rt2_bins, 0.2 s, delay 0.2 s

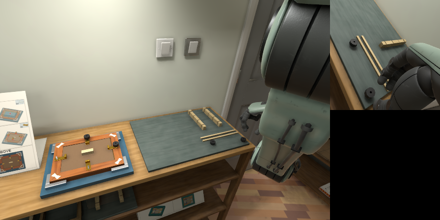R 349 -459 92, 1 1 -100, 93 38 1, 29, tips 19 32 149, 31 80 150, 8 80 150, -13 49 79. Base. Camera 6 258 588, 71 -48 -52, -53 -85 5

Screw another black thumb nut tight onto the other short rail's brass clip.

0 128 128 127 128 128 128 191 128 128 128 128 128 128 128 128 128 128 128 128 128 128 128
